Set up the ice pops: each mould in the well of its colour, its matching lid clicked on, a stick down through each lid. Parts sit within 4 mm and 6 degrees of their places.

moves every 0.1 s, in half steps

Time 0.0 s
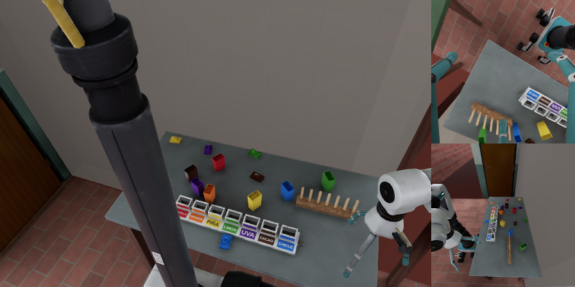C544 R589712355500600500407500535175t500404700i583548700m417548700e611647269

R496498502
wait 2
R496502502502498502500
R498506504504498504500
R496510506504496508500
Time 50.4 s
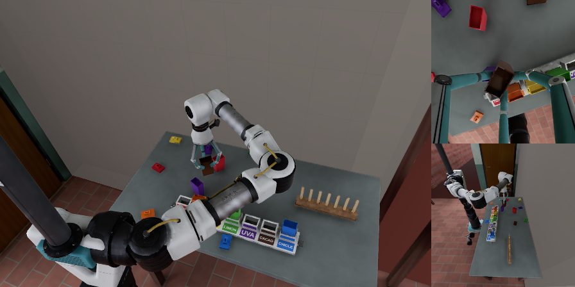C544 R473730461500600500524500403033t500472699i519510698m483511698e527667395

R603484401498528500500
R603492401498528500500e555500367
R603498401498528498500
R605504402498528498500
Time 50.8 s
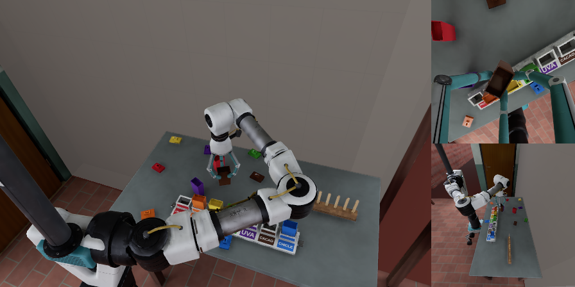C544 R491729445500600500508500400033t500472699i519510698m484511698e537667374

R605510402500528498500
R605514402500528500500
R603520401500528500500
R600526403498528500500
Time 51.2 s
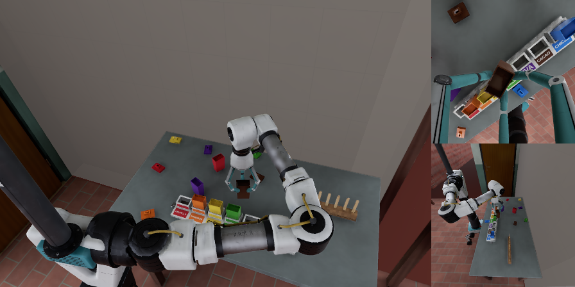C544 R508732429499600500493500400033t500472699i519510698m484511698e541669350

R600534405498528500500
R597542410498528500500
R587550418500530498500
R572556430498528498500
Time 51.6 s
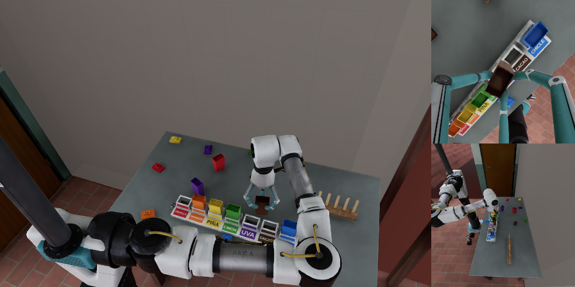C544 R524740415499600500476500403033t500472699i519510698m484511698e540671330

R550556449500528498500
R531550468500526500500
R514534484500520500500
hold
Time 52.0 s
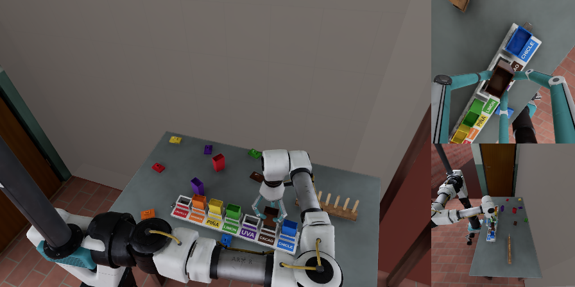C544 R530748410499600500463499407033t500472699i519510698m484511698e538672322

hold
hold
hold
R492512498503502497500
R490528498506506493500
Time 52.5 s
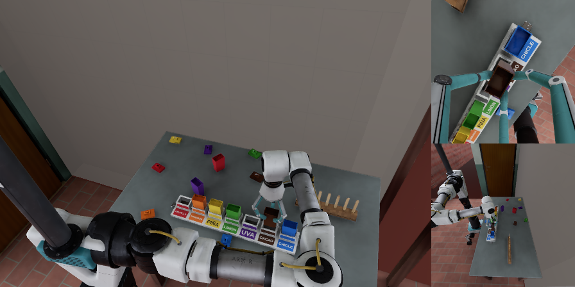C544 R530749410500600500462500407033t500472699i519510698m484511698e538672321

R491542496
R494544499
R496542499
R498540500
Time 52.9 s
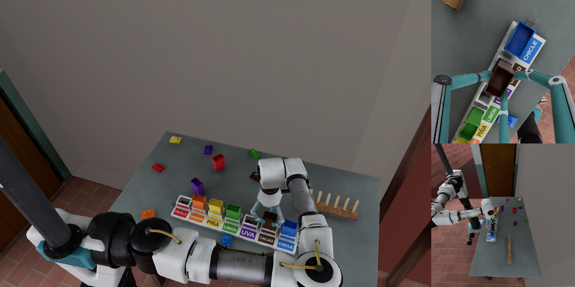C544 R529756410503600502460503408033t500472699i519510698m484511698e538672321

R498530500
R497522497
hold
hold
